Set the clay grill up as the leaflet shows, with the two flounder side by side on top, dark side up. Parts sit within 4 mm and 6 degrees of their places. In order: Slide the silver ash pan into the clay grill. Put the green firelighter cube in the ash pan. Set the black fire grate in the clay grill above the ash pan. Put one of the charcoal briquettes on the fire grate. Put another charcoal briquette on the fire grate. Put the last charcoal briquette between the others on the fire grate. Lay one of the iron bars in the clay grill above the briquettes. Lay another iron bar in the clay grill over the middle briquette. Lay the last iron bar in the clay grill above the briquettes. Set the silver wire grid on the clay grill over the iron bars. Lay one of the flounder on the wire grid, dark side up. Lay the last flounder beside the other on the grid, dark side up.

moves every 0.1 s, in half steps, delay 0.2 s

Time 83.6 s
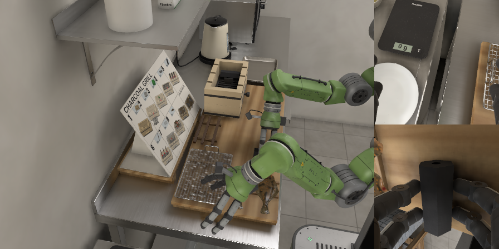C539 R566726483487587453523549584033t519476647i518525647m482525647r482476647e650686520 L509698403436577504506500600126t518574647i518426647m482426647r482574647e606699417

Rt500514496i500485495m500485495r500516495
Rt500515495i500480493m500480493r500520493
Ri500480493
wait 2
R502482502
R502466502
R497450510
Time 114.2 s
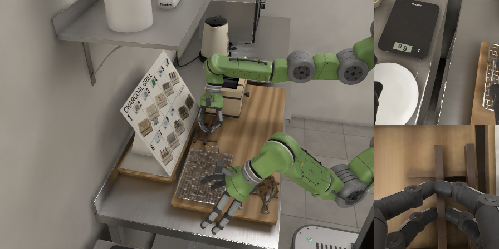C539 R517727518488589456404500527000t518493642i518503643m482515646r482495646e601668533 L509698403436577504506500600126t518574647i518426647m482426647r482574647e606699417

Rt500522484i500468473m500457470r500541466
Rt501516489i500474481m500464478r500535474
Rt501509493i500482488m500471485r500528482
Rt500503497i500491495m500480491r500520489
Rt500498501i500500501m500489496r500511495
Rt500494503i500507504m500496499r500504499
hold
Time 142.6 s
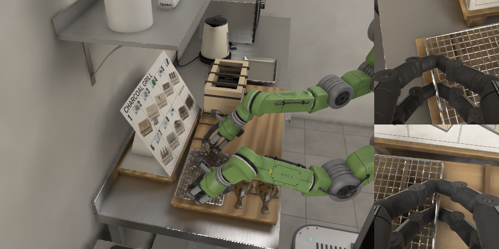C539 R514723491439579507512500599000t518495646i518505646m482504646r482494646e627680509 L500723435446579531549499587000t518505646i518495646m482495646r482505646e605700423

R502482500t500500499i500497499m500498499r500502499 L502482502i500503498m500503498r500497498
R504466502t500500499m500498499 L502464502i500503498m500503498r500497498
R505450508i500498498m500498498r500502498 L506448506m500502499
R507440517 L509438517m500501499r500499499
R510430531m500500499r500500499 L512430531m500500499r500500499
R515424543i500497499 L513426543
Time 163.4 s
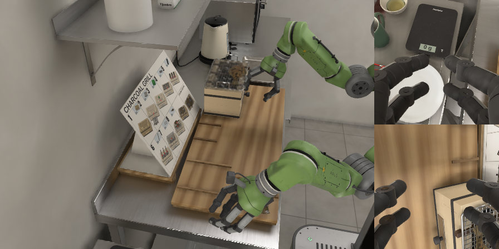C539 R563692527455589497415458531066t519460646i518541646m482541646r482459647e653681523 L513686383436576504506500600016t518516647i518484647m482484647r482516646e610682410

R505526400498498494500
R503526400499496490500
R501528402501496488500
R497530404501498488500
R495532403499498484500
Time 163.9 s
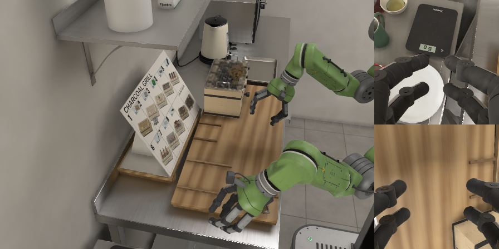C539 R564699499457590497414460530066t519460646i518541646m482541646r482459647e655682518 L513686383436576504506500600016t518516647i518484647m482484647r482516646e610682410

R495534403499496480500
R493534403500496478500
R491534403500496478500
R491536405500498476500
R488536407502498476500
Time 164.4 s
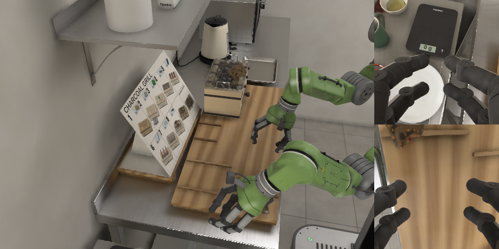C539 R563708472473596498407474528066t519460646i518541646m482541646r482459647e643677508 L513686383436576504506500600016t518516647i518484647m482484647r482516646e610682410

R488532415500498476500
R491528425500498478500
R494522445499498484500
R496514466499500490500
R499506486
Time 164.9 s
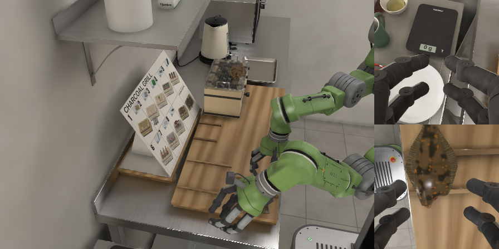C539 R560718448495600500404495526066t519460646i518541646m482541646r482459647e626667492 L513687383436576504506500600016t518516647i518484647m482484647r482516646e610682410

hold
R502498502
hold
hold
R500508502
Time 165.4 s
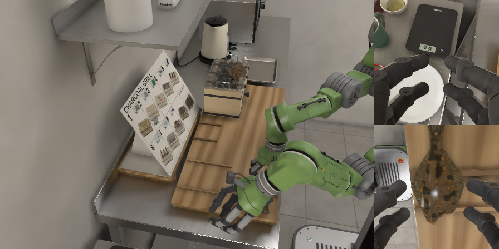C539 R560720443500600500403500526066t519460646i518541646m482541646r482459647e622665488 L513686384436576504506500600016t518516647i518484647m482484647r482516646e610682410

R500518504
R502526504
R504528502
R504524502
R504518502
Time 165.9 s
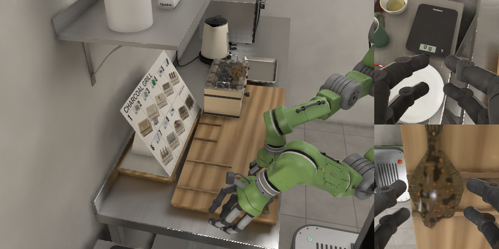C539 R559724443500600500403500526066t519460646i518541646m482541646r482459647e622667488 L513686383436576504506500600016t518516647i518484647m482484647r482516646e610682410

R502510502
hold
hold
Rt500503500i500497500m500497500r500503500
Rt500508500i500491500m500492500r500508500
Rt500512500i500488500m500488500r500512500
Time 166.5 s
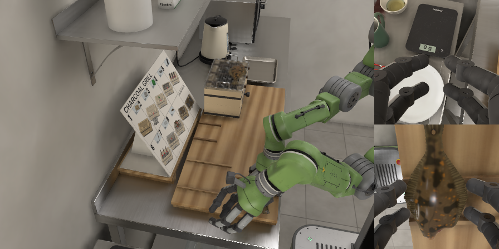C539 R559728443500600500403500526065t519460646i518541646m482541646r482459647e622669488 L513686383436576504506500600016t518516647i518484647m482484647r482516646e610682410

Rt500501500i500498500m500498500r500502500
Rt500505499i500492499m500491499r500509498
Rt500506499i500489498m500488498r500512498
Rt500507499i500487498m500487498r500513498
Rt500507498i500486497m500486497r500515497
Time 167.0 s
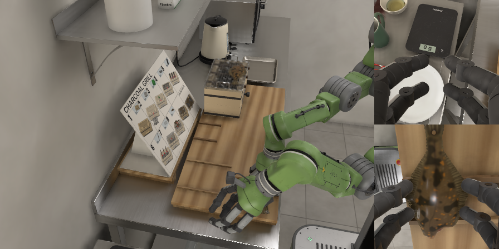C539 R559727443500600500403500526051t519468646i518535646m482535647r482464646e622668488 L513686383436576504506500600016t518516647i518484647m482484647r482516646e610682410

Rt500508498i500485497m500485497r500516497
Rm500484496r500516497
Rm500485497
R504500502
R504486502
R504468500
R502444500
R502434506500498500500
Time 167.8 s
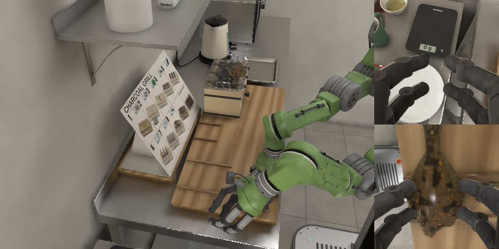C539 R559726443500600500403500526047t519469646i518532646m482532646r482466646e622668488 L513686383436576504506500600016t518516647i518484647m482484647r482516646e610682410

R500440522500488500500
R495452540500476500500
R492466552500468500500
R490476555500462498500
R492482558500462498500
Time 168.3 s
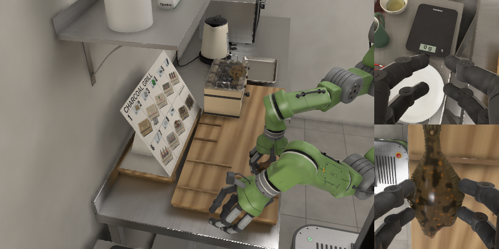C539 R558712447500600500401500517047t519469646i518532646m482532646r482466646e622662490 L513686383436576504506500600016t518516647i518484647m482484647r482516646e610682410

R492480558500462500500
R492480558502462500500e494508522 Le498498500
R490480557502462500500
R490482557500462500500
R490482557500462500500
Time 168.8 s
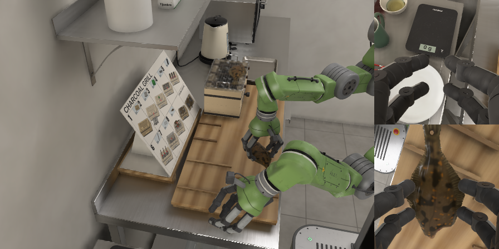C539 R555706464500600500402500478047t519469646i518532646m482532646r482466646e622662497 L513687383436576504506500600016t518516647i518484647m482484647r482516646e610682410

R492482558500464500500e494490522
R492482558500464500500e494488522
R492480558502462500500e494488522 Le500500500
R492480558502462500500e494486522 Le498504500
R492480558500462500500e494488522 Le498504500
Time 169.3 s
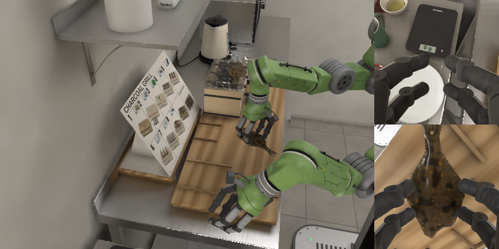C539 R552702477500600499414500449047t519469646i518532646m482532646r482466646e621661504 L513686383435576504506500600016t518516647i518484647m482484647r482516646e610681410

R492482558500462500500
R492482558500462500500
R490480557500464500500
R490480557502464500500
R492480558502462500500
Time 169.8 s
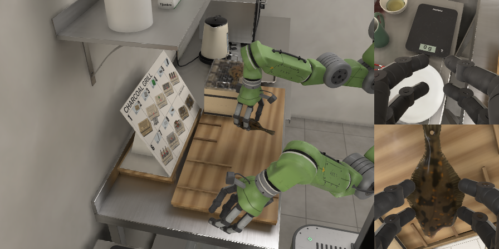C539 R548697494501600499441500419047t519469646i518532646m482532646r482466646e620659510 L513687383436576504506500600016t518516647i518484647m482484647r482516646e610682410

R492480558500462500500
R492480558500462500500
R492482558500464500500
R492482558502464500500
R492482558502462502500
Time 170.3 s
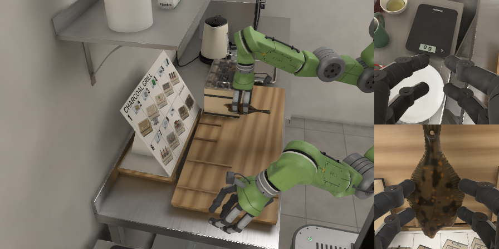C539 R545692510501600500473500404047t519469646i518532646m482532646r482466646e617657516 L513686383436576504506500600016t518516647i518484647m482484647r482516646e610682410

R492484556500462502500
R492486556500462500500
R492486558500462500500
R492486558500462500500
R492488558502462500500
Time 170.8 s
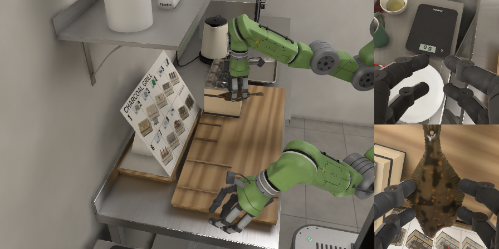C539 R542688525501600500508500400047t519469646i518532646m482532646r482466646e614653522 L513686383436576504506500600016t518516647i518484647m482484647r482516646e610682410

R492490558502462502500
R492492558500464502500
R492492558500464500500
R492492558500462500500
R492494558500462500500
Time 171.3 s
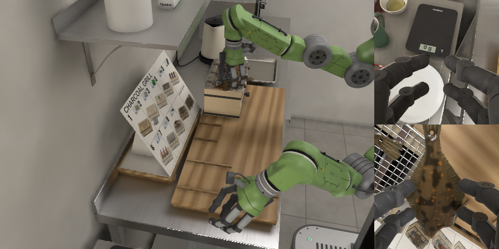C539 R539686540501600500542500409047t519469646i518532646m482532646r482466646e610651529 L513686383436576504506500600016t518516647i518484647m482484647r482516646e610682410

R492496556502462502500
R492498556502462502500
R492498556500462500500
R492500558500462500500
R492502558500462502500
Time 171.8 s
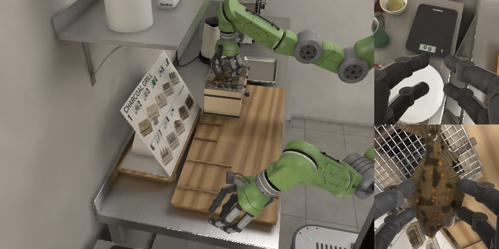C539 R535685556501600501572500430047t519469646i518532646m482532646r482466646e606650537 L513686383436576504506500600016t518516647i518484647m482484647r482516646e610682410

R492504558500462502500
R492504556502464502500
R494504552502466502500
R495504546500470500500
R498504534500476500500
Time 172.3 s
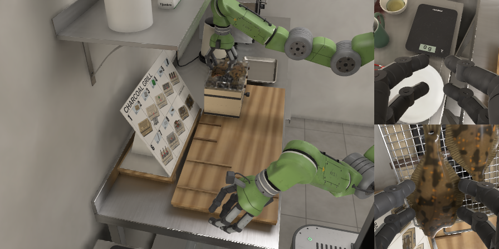C539 R532686571500600501591500459047t519469646i518532646m482532646r482466646e600651545 L513686384436576504506500600016t518516647i518484647m482484647r482516646e610682410

R498502522502484502500
R501500510502492502500
hold
hold
hold
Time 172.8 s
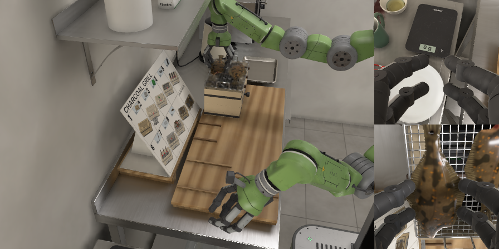C539 R531687578500600501597500475047t519469646i518532646m482532646r482466646e598652550 L513686384436576504506500600016t518516647i518484647m482484647r482516646e610682410

R504498500
R504504500
R504516498498502500500
R504524496
R504526498e502512500 Le498502500
R504524500e502510500
